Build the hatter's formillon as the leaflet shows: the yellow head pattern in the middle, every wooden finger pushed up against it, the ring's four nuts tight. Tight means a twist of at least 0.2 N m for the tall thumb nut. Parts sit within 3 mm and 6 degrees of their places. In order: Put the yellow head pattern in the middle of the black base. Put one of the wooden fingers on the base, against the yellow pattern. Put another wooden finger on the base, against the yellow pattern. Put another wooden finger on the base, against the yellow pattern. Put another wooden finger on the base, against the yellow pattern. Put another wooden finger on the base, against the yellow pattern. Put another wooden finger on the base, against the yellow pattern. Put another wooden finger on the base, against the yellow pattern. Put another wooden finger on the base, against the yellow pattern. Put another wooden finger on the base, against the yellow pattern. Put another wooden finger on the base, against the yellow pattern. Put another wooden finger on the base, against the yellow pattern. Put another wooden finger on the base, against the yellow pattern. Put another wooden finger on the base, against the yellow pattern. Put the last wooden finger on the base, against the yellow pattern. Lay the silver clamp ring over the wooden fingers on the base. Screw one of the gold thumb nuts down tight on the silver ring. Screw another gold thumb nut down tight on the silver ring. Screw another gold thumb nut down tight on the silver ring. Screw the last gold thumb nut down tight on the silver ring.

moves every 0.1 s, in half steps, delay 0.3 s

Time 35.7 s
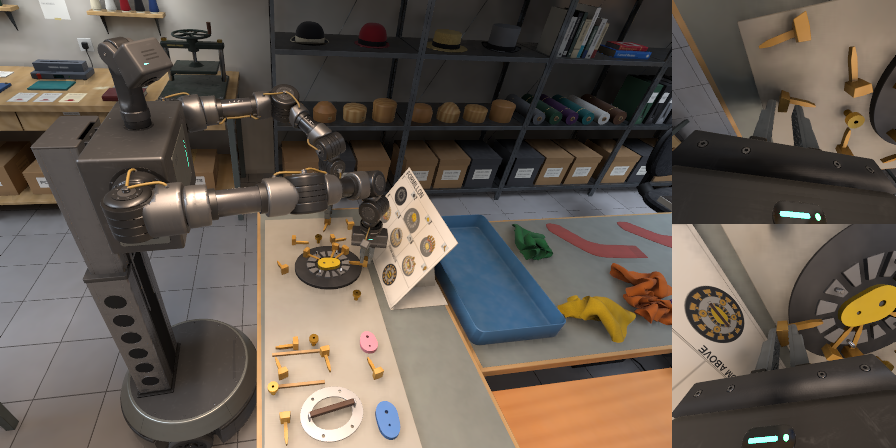C538 R540711474500600500400500505014e492624440 L508711537500600500476500403024e464617570

R498510501
R496520502
R491520500
R487512500 L500502500
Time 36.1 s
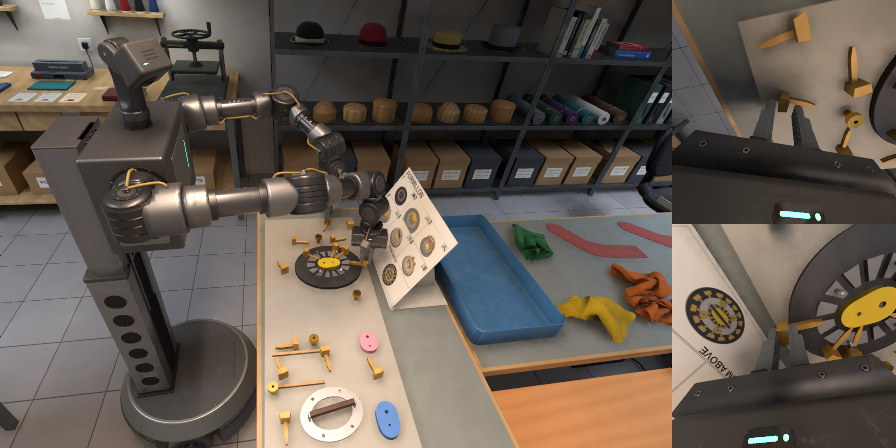C538 R540711474500600500400500505014e492624440 L508711537500600500476500403024e464617570

R476504500 L499516498
R470500501 L499532498
R474498501 L498532501
R482500499500500500510 L498522501500500500485
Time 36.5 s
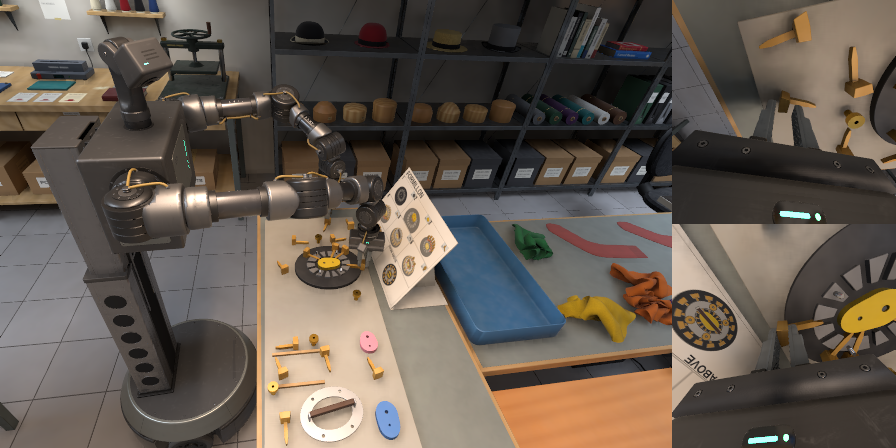C538 R537714474500600500400500505014e493625436 L508713537500600500476500403024e464618569

R489500501 L500510500
hold
hold
hold
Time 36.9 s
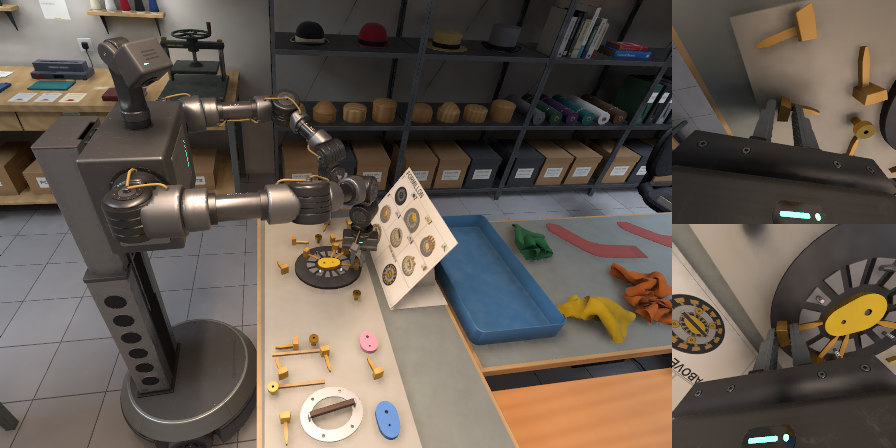C538 R533714474500600500400500505024e494624432 L508718537500600500476500403020e464621569

hold
R499496498 L500496500500500500494
R499480498 L500476500
R499464498 L499454498
R498460496500498500500e503462492 L496434491500494500500
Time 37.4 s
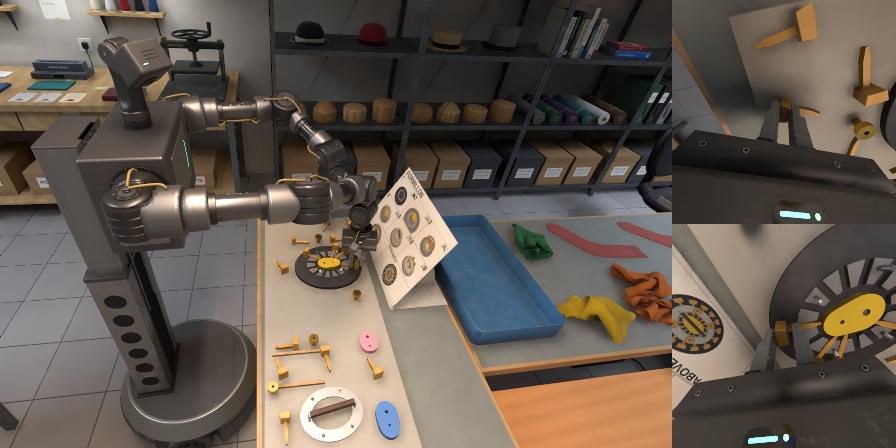C538 R533714474500600500400500505024e494624432 L508717537500600500476500403014e464621569

R494466487500492500500e504462480 L490430478500486500500
R488482459500472500500e509466448 L480450447500468500500e503462483
R479496426500452500500 L469480417500448500500e511478462
R472500396501434502500 L464494391501432502500e517484442
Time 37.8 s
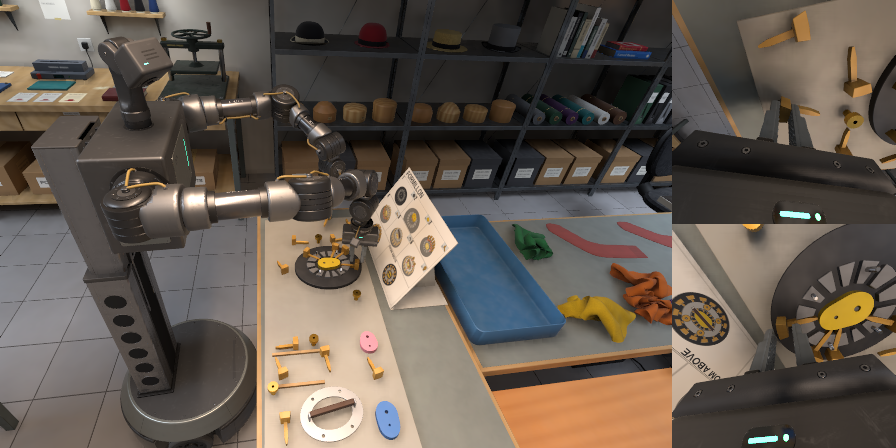C538 R533707474500600500400500503024e495617429 L508707535500600500479500402014e463613570

R466498377501420502500 L458496379500424500500e520494429
R463500370500414500500e495478368 L457498386500426500500e518496428
R462498374500414500500 L462502403498436501500e514498434
R463498376498414501500 L475512436498456501500
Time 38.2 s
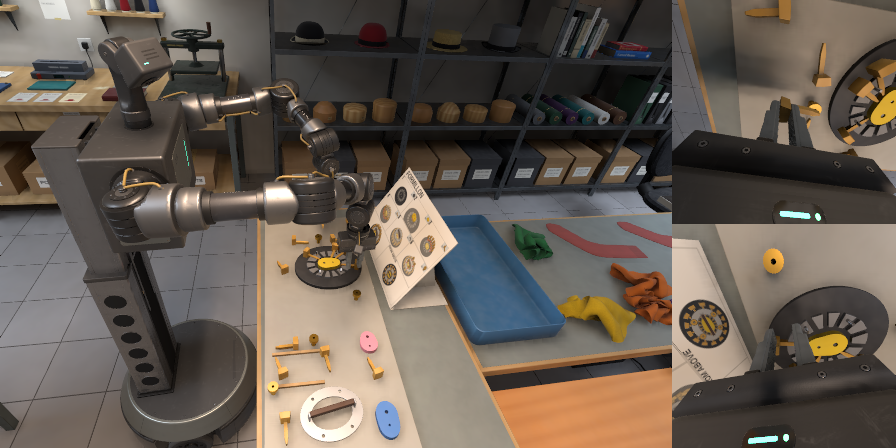C538 R528706457500600500407500464024e497610406 L501702517500600500520500402014e467609559

R465500375498416501500 L488526468500476500500
R463500376501416502500 L495538489
R462500374501414502500e452502381 L499542498
R464500378498418501500e449514387 L500528500
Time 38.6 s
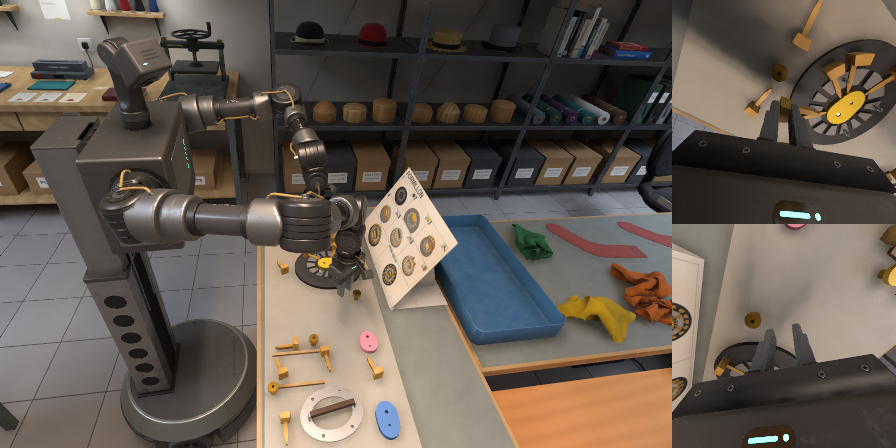C538 R520706429501600500446500416024e492606380 L494704499500600500557500418014e469611548

R467502385498424501500e445518398
R475506417500442500500e456522428
R485514448500462500500
R493520475498480501500
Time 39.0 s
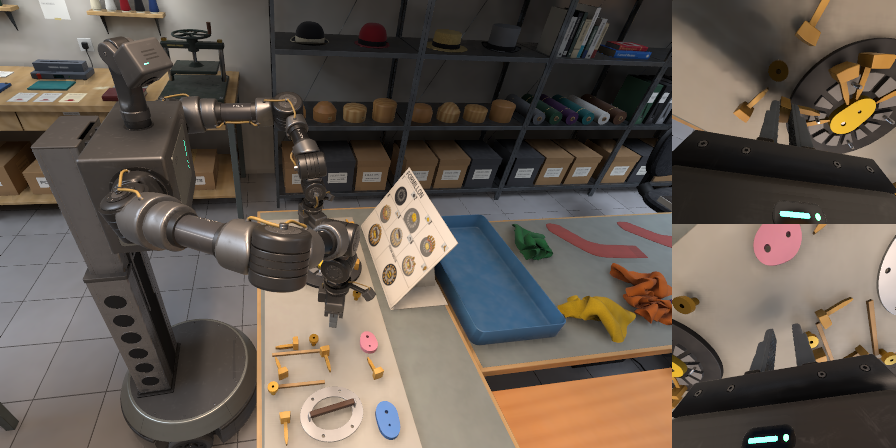C538 R512706402500600500505500400024e481608356 L494711498500600500558500419014e469615547

R497526493
R500518500 L500500500
hold
hold
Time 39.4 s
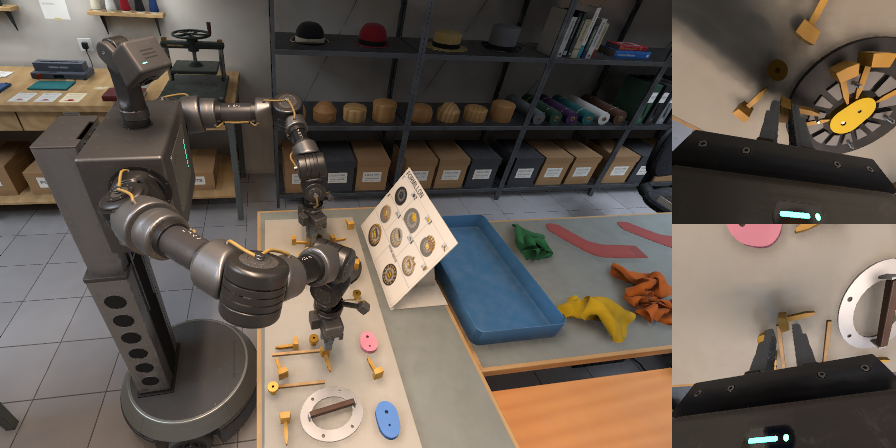C538 R509710392500600500530500404024e477611350 L494711498500600500558500419014e469615547

hold
hold
hold
R501500502
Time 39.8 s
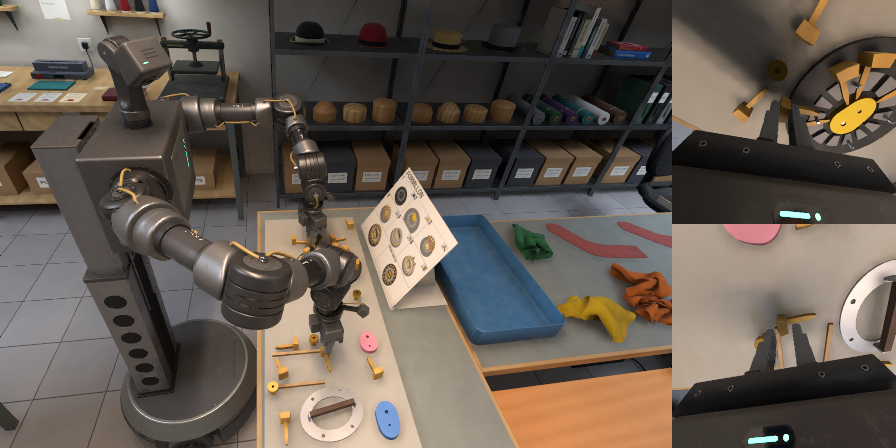C538 R509711392500600500529500404024e478612350 L494711498500600500558500419014e469615547

R499498503
hold
hold
hold
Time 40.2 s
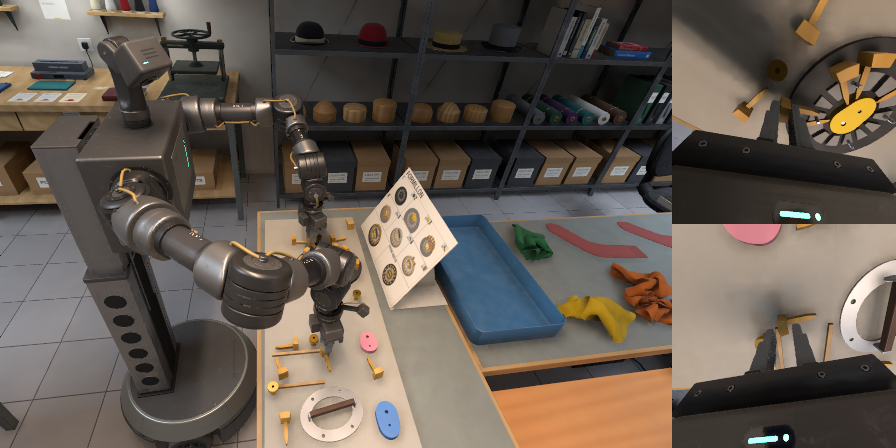C538 R509711392500600500529500404024e478612350 L494711498500600500558500419014e469615547

L501508502
L501516502
L503516497
R500504500 L508510490
R500518500 L515506480
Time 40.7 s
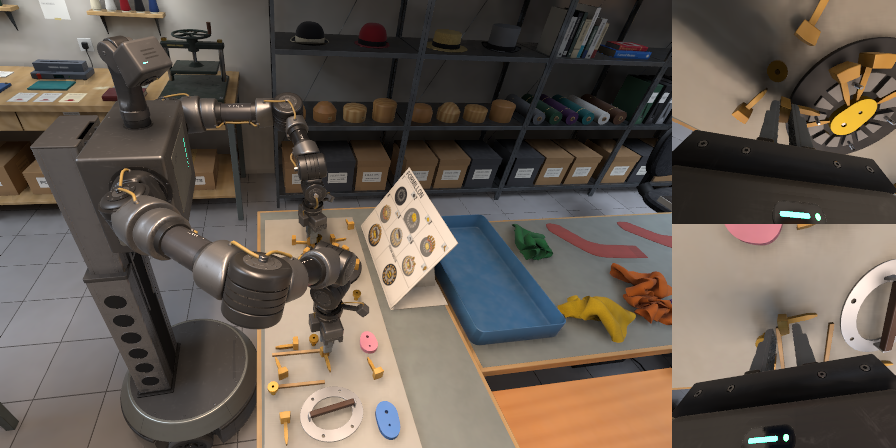C538 R509711393500600500529500404024e478612350 L494712498500600500558500419014e470617547

R498534501 L518502472
R498532501e503532501 L515500475
R498524501500500500485e499528494 L511500486500500500510
L506500493
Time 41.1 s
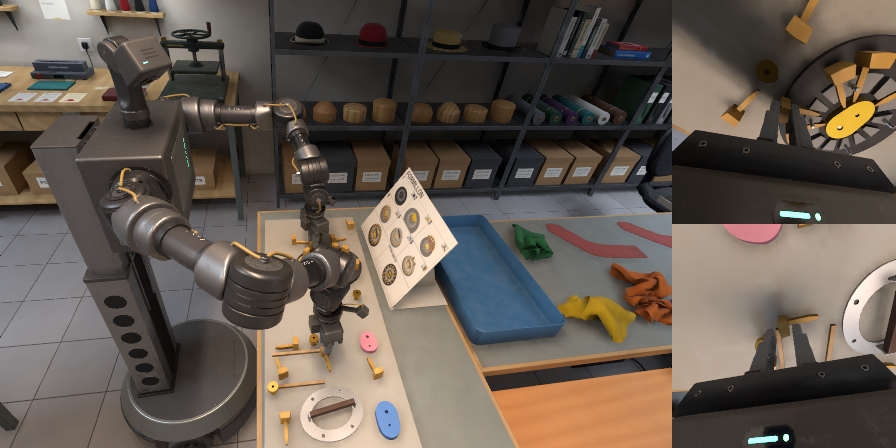C538 R509715393500600500529500404024e478614351 L497714494500600500558500419014e470618542

R501502502
L498500501
R500496500 L501494502
R500478500502500499494 L500480500
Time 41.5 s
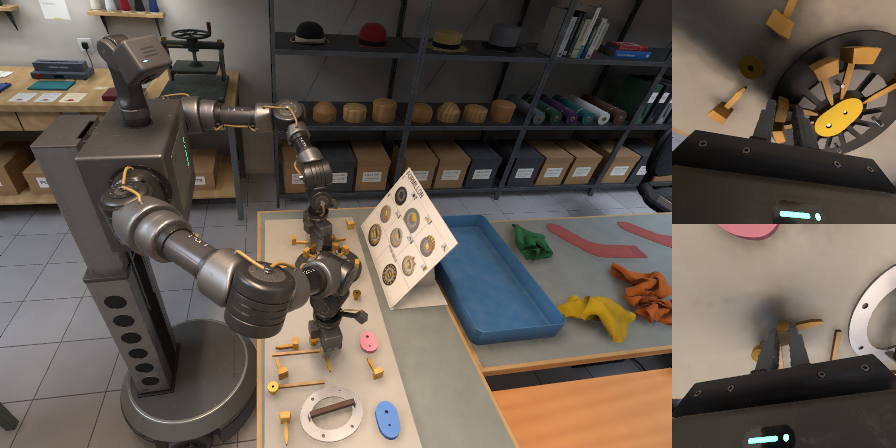C538 R509718393500600500529500404014e479618351 L498714492500600500558501419024e470618539

R499454503 L500464500
R502434508500504500500 L496462502500496500500
R505426522498510501500 L492468506500490500500
R516450554498524501500 L480484514500474500500
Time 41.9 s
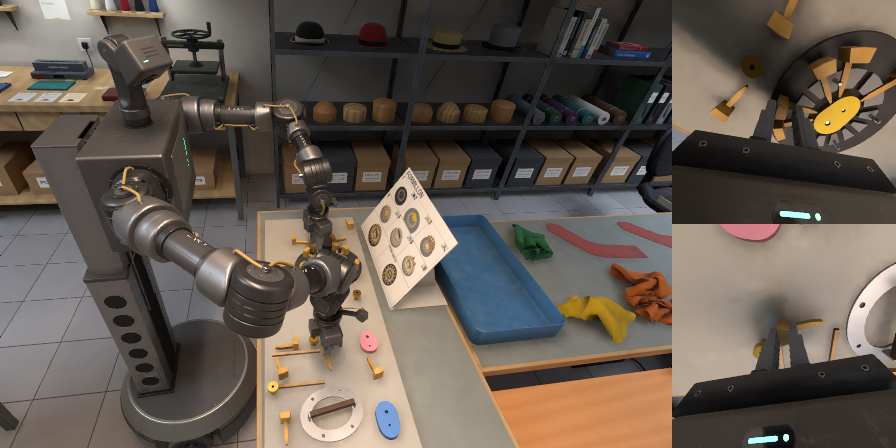C538 R509713393500600501529500404014e477615349 L499710492500600500558500419024e470615540

R527478589498538501500 L467496524498454501500e495494537
R534494614498548501500e557494597 L451502533498432501500e492492550
R538498626500554500500e556498609 L439500541500416500500e490488555
R537498628502556499500e550496615 L435498541500416500500e488488551
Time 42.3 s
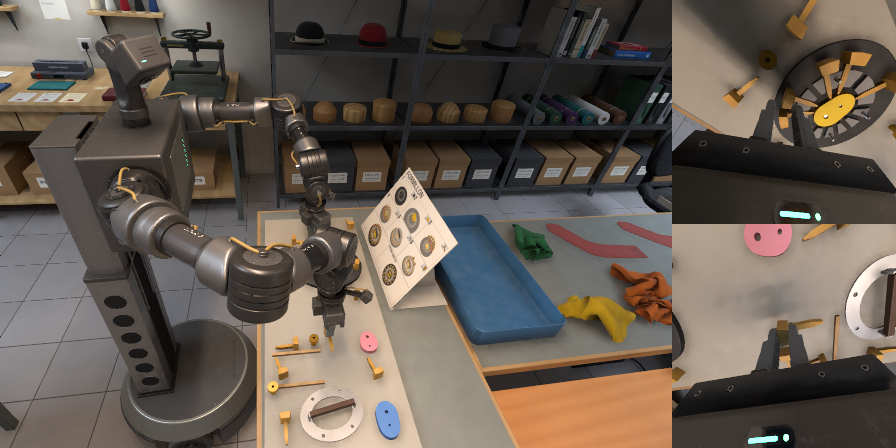C538 R514703407500600499508499400014e482610357 L493706496500600500577500437024e470613545

R535498629502558499500e543492623 L438500537501422502500e489498544
R538498626499556498500e534500627 L456506524501442502500
R540500627499556498500e526512629 L474516516500462500500
R540502627502556499500e516516631 L489524509500482500500
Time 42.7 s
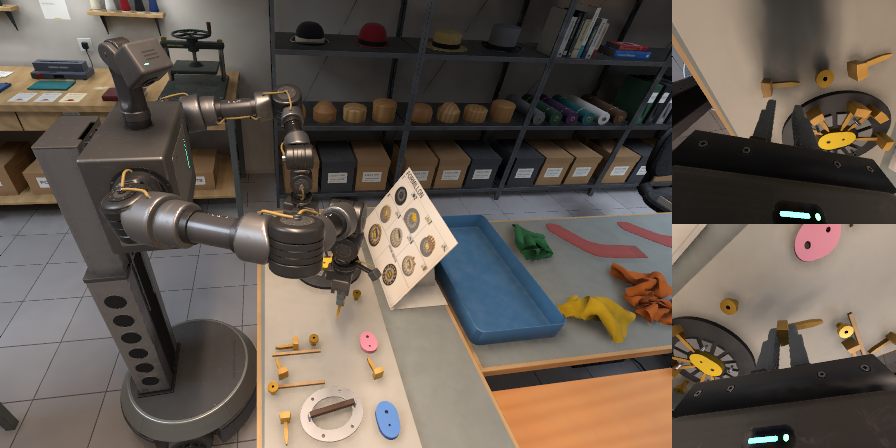C538 R520702431500600500471500404014e493609382 L481706503500600500599500484024e467611556

R538502628502558499500e505510641 L497526503
R538500628499558498500e493512648 L497516499
R538498626499556498500e478522659
R533500610499548498500 L500500500
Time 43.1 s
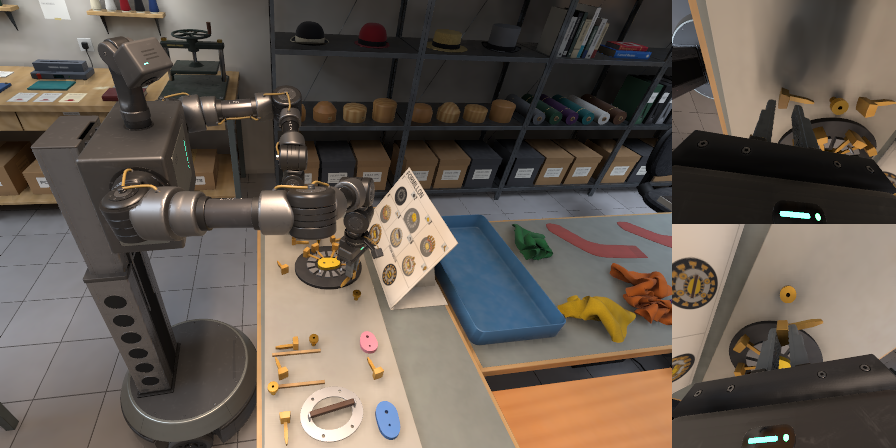C538 R529703458499600500435499424014e497612411 L478710505500600500600500502024e467615559

R527502593499542498500e451534648
R522508567501530497500e451540619
R516518539501516497500e464538576
R508534514e483530530
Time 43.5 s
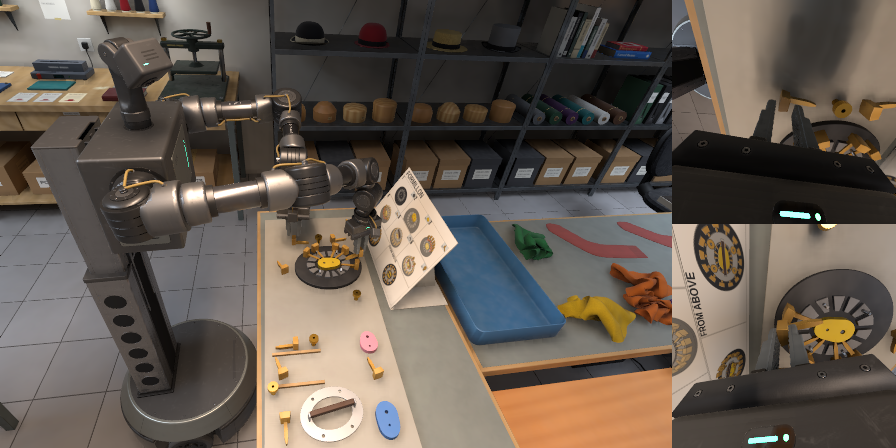C538 R536703482499600499411499454014e490618445 L478711505500600500600500502024e467616559

R503542503500502500500
R502532499
R502512499
hold
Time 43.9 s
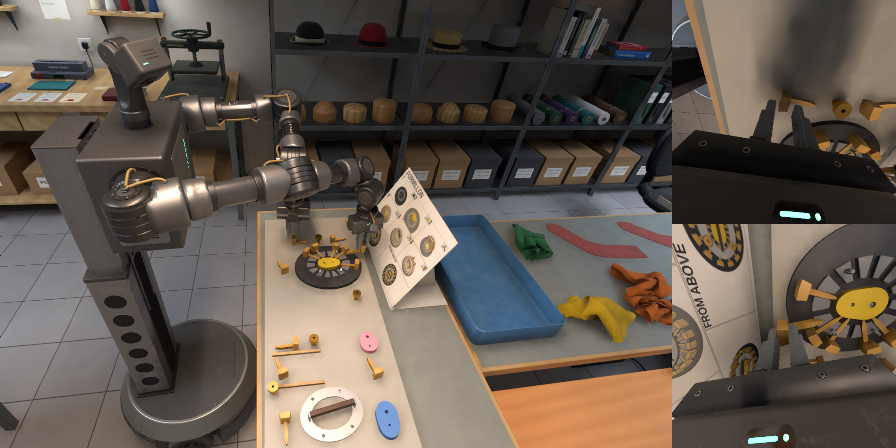C538 R538709488499600500408499461014e484625456 L478711505500600500600500502024e467616559

hold
R499500498
hold
R499504498
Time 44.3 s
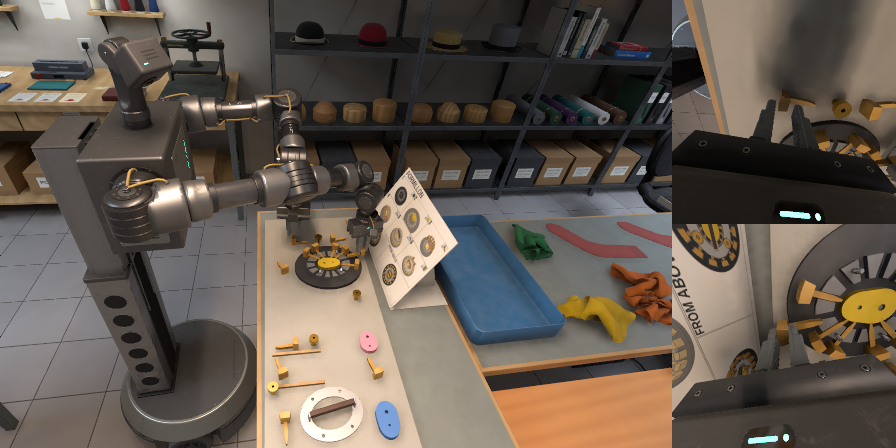C538 R538710488500600500408499461014e484627456 L478711505500600500600500502024e467616559

R499514498
R497520497
R491518495
R485510491 L500506500
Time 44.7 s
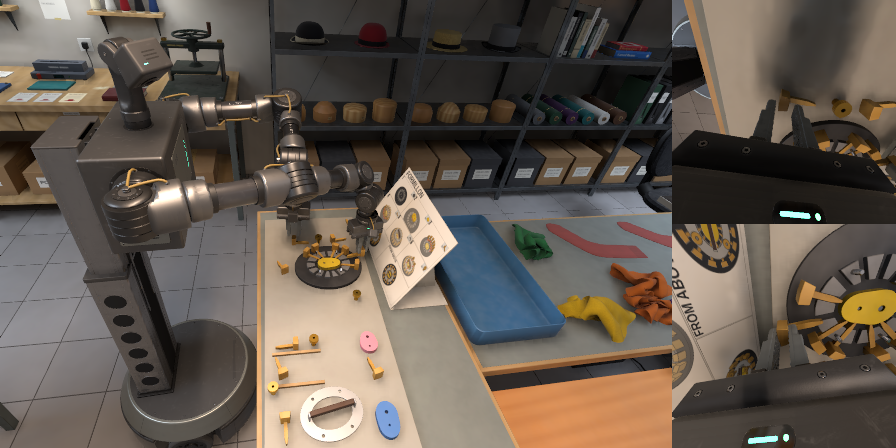C538 R538712487500600500408499461014e484627456 L478711505500600500600500502024e467616559

R475502489 L499522498
R470500487 L499532498
R476500491 L499530498
R484500494500500500510 L500520500500500500485
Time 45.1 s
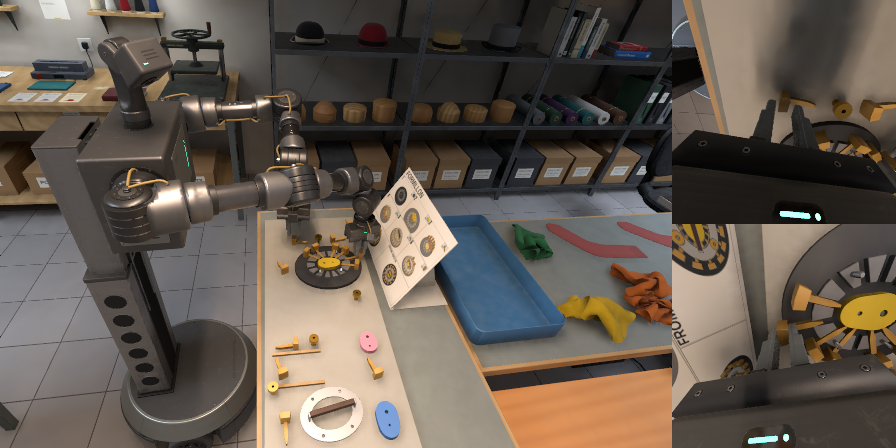C538 R535714486500600500408500461014e487626450 L478713505500600500600500502024e467617558

R492500497500500500500
hold
hold
hold
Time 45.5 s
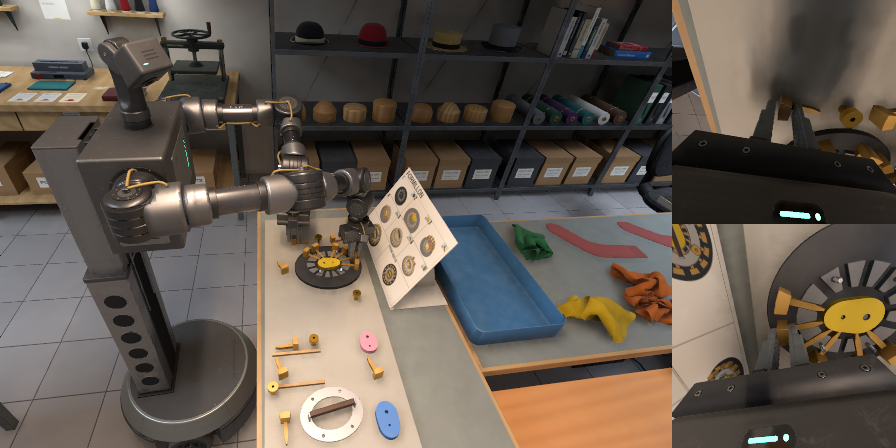C538 R531714485500600500408500461016e491624443 L478718505500600500600500502020e468621558

hold
R500492500 L500492500500500500494
R500474500 L500470500
R499460498 L502448499500502500500
R498460495500498500500 L504430500500508500500
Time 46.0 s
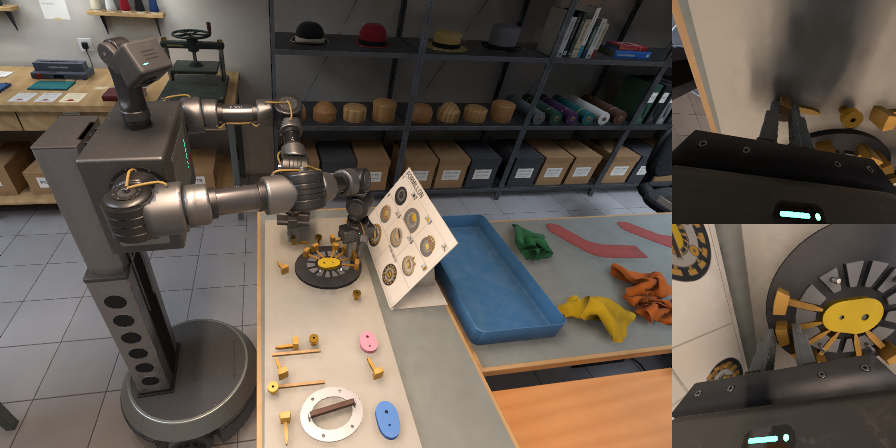C538 R531714485500600500408500461024e491623443 L478717505500600500600500502014e468620558

R493472479500494500500 L514434498501524502500
R483488448500486500500 L531458497501548502500e499458487
R475498417500478500500 L548486494500570500500e502472479
R468500391501470502500 L559496490500586500500e503476472
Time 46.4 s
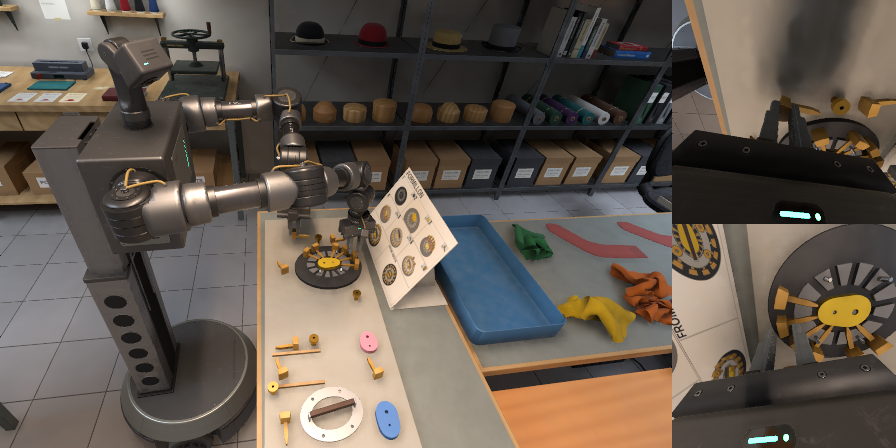C538 R530706483500600500409500459024e492618439 L480704505500600500600500493014e467611559

R461500377501466502500 L564500491500594500500
R459498371501464502500 L566498494500598500500
R459498371498464501500 L562498496499594498500
R457500372498464501500e484480378 L557500496499586498500
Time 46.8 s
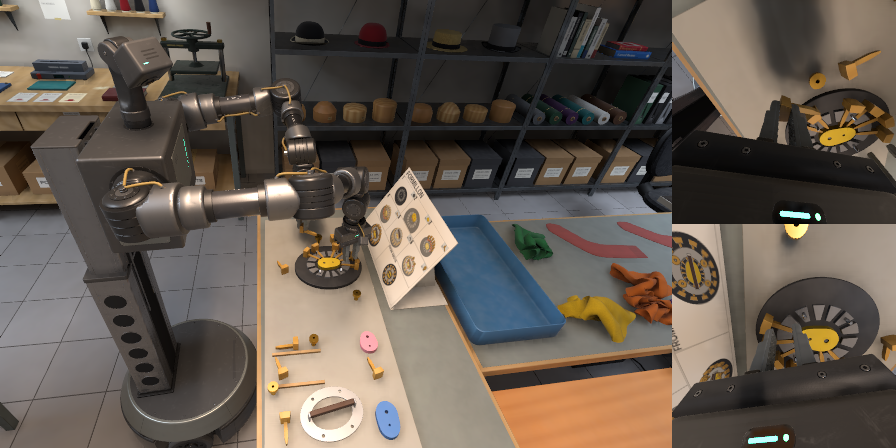C538 R525706465500600500417500444024e497613412 L490702504499600500584501445014e467606553

R458500374501464502500e475482382 L545506497499570498500
R459502371501464502500e466486382 L528516498499546498500
R459500371498464501500 L513528499499522498500
R460500373498464501500 L504540498500508500500
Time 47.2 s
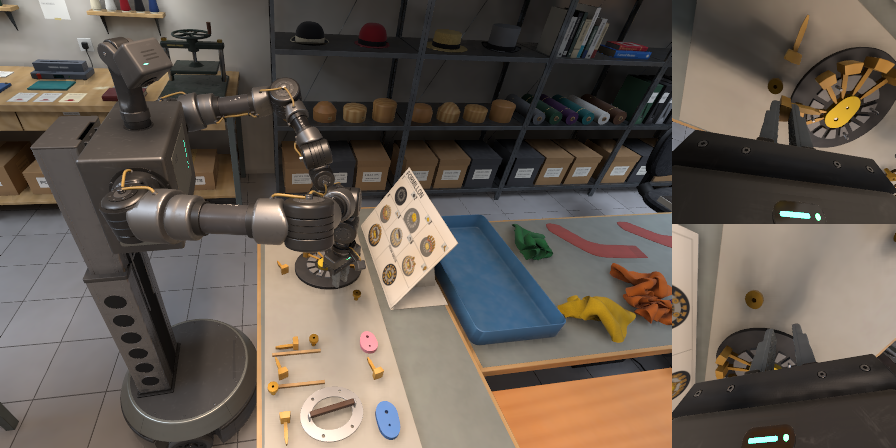C538 R516706438501600500435500424024e494609384 L502702503499600500533500406014e468604544

R461500375498464501500 L500538500
R460500373500464500500 L498522501
R458500374501464502500
R461500375500464500500
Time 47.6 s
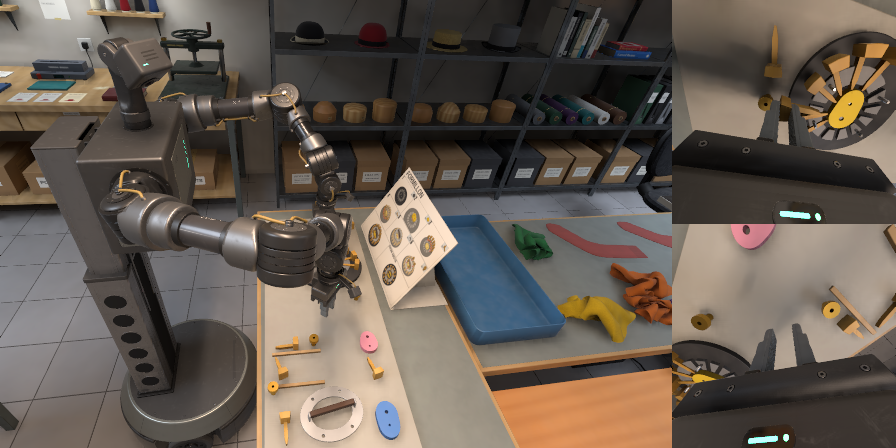C538 R507706407501600500461500408024e483608359 L505710502499600500517500402014e469609542

R461500375498464501500
R461498375498466501500
R461500377498466501500
R461500381500466500500
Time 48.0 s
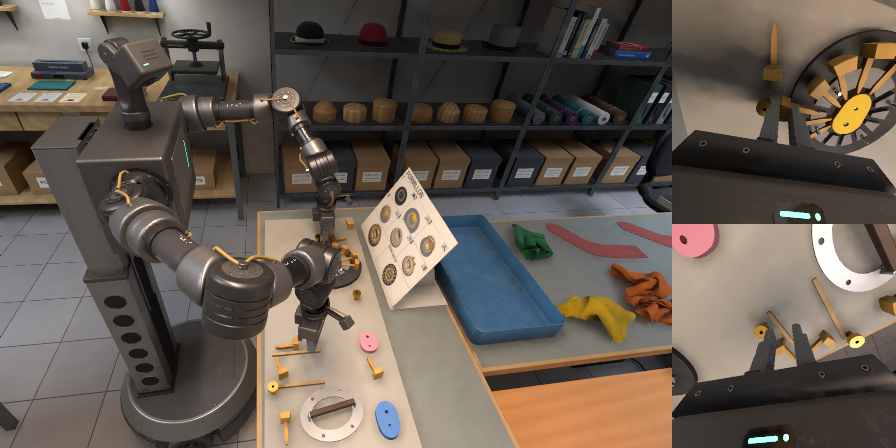C538 R499706383501600500483501401024e464611336 L505711502500600500517500402014e469610542

R465502395500470500500
R475508426498478501500
R486516456498486501500
R496524482
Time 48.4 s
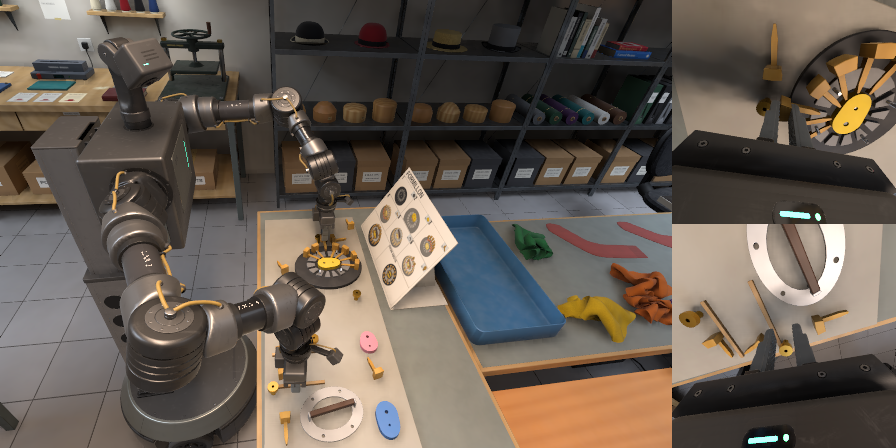C538 R491706357500600501508501400024e443617322 L505711502500600500518500402014e469610542

R500524496
R500514500
R501502502499500498500
hold
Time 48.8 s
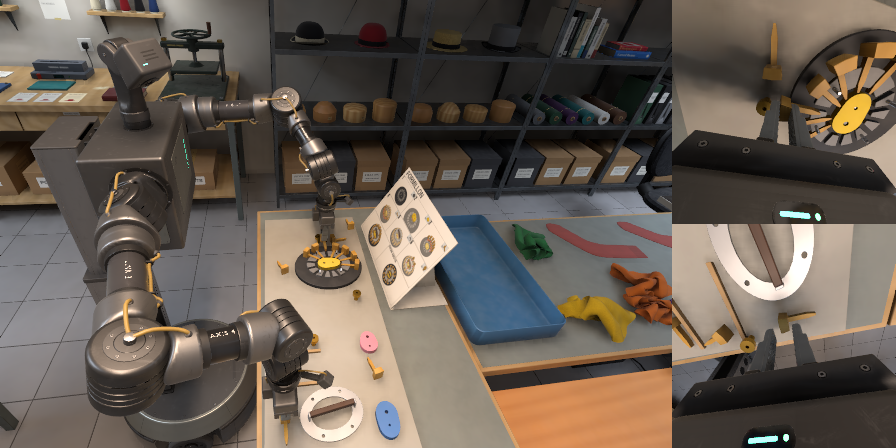C538 R488711348500600500517500401024e440620320 L505711502500600500518500402014e469609542

hold
L501510502
R500500500 L502518499
L501516493
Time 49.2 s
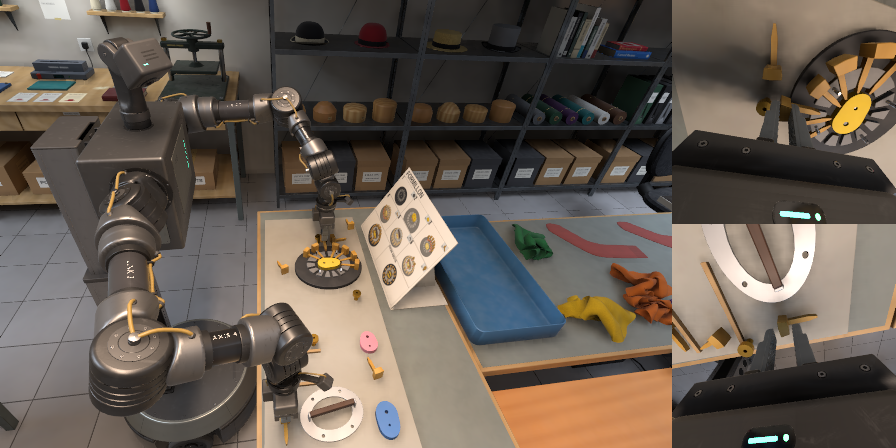C538 R488711348500600500517500401024e440620320 L505711502500600500518500402014e469609542

R500502500 L502510486
R498518501 L505504473
R498532501 L506502464
R498532501 L506500469
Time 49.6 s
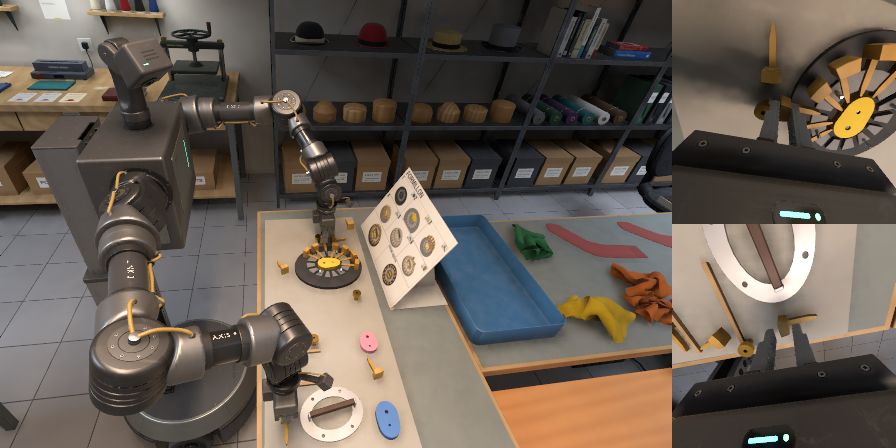C538 R488711349500600500517500401024e440620320 L505714501500600500518500402014e470612540

R501522502500500500485 L504500480500500500510
R499510503
hold
hold
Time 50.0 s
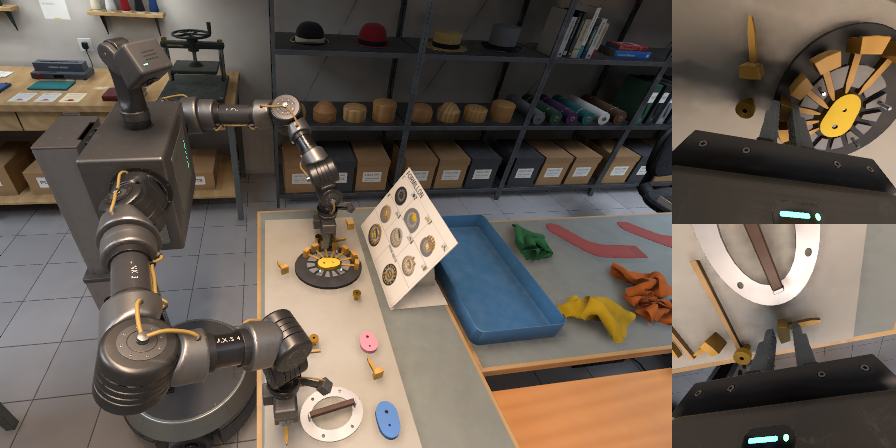C538 R488717348500600500517500401024e442621321 L507714495500600500517500402014e470613534

R499496498 L500496500
R499478498500500500494 L500480500e498478501
R501454502e488498492 L498464501
R501434511500496500500 L502460504
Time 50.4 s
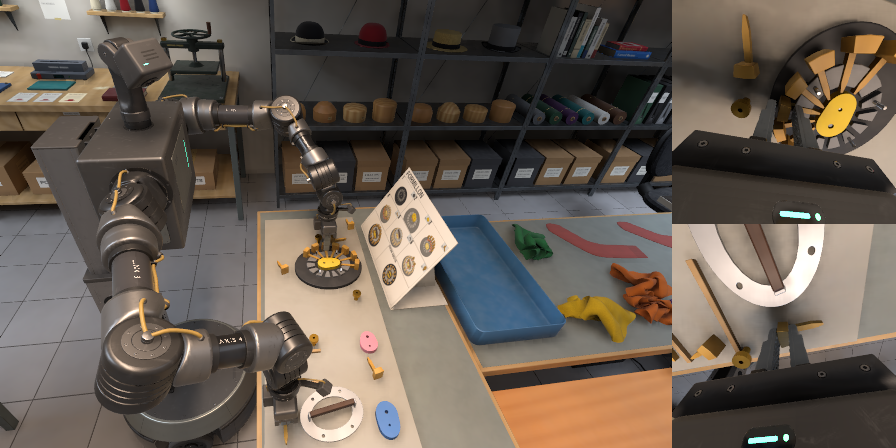C538 R488718349500600500517500401014e441621321 L507714495500600500518500402024e470613534

R499428522500486500500 L507470515500498500500
R502448552500468500500 L525484539500496500500
R503478584499448503500 L543496566500492500500
R504494610499434503500 L559502592500490500500
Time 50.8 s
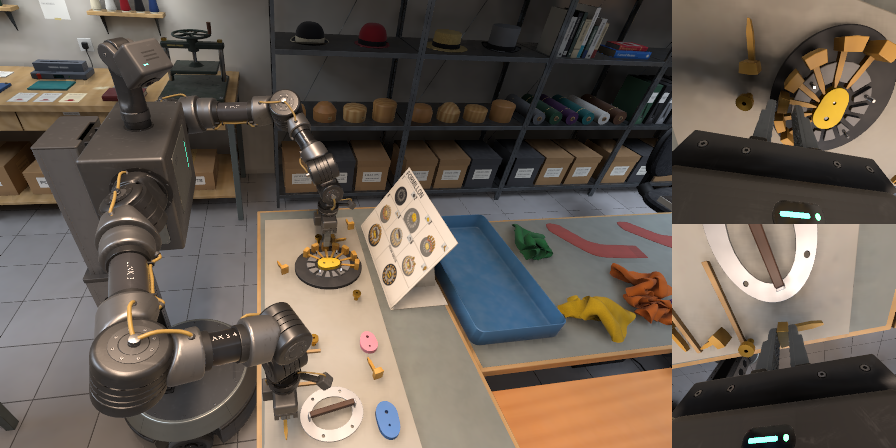C538 R488707350501600500519500402014e439620320 L507707495500600500518500402024e469607535

R504498624501428502500 L570502609500490500500
R503500626500426500500 L569500609500490500500e503532521
R502500624502424499500 L564498603500490500500e506548508
R501500623503424501500 L548506577500492500500e505548491
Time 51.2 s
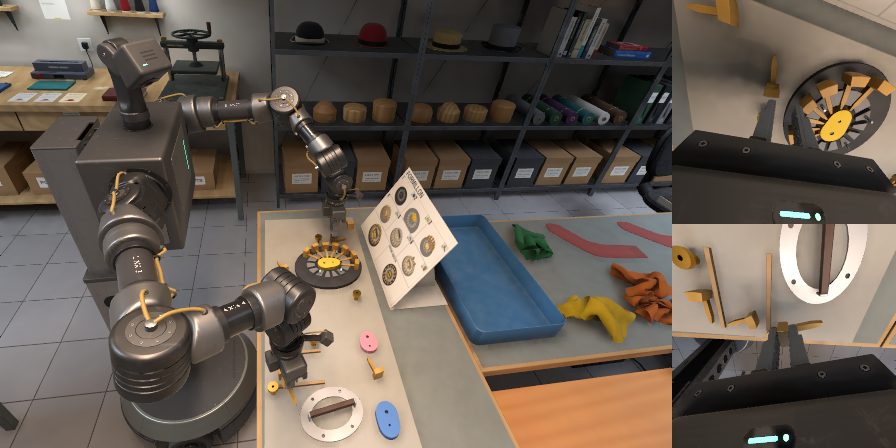C538 R489702369500600499556499417014e453615328 L517706511500600500524500403024e469609541

R504500624501424502500 L531516548502494499500e504544480
R504498624500424500500 L515522519
R503498626502424499500 L505526506
R502500624502424499500e568490616 L500518500
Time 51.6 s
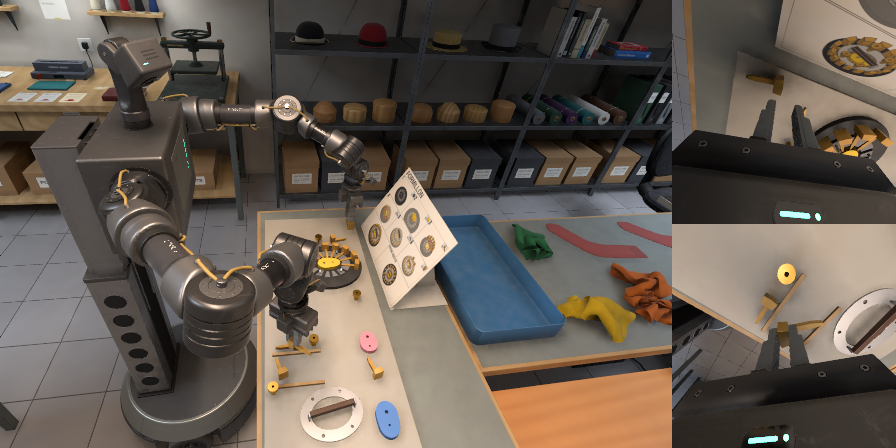C538 R489702395500600500592500460014e474611345 L529707530499600499530500405024e470619541

R502500624500424500500e561488619
R504500624500424500500e550492624
R504500624501426502500e540498620
R502498616501432502500e528496615
